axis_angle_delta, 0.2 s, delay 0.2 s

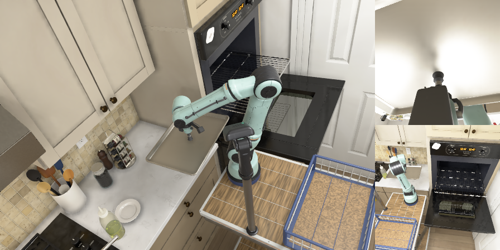R 473 35 1241, 0 0 -100, 5 -100 0, 0. Camera -208 779 2213, 51 -56 -66, -83 -52 -20

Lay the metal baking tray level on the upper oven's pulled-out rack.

position: -7.3 -2.9 6.8; rotation: 0.06 -0.01 -1.00 1.6
